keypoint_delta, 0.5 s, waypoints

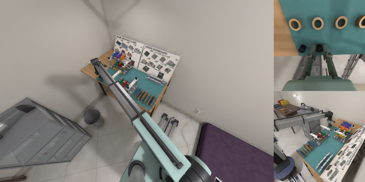R -405 799 737, 0 100 0, 83 0 -55, 19. Base. Camera 826, 0 82 57, 100 0 0

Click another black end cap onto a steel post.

R510471500504500497496500502 B500500500
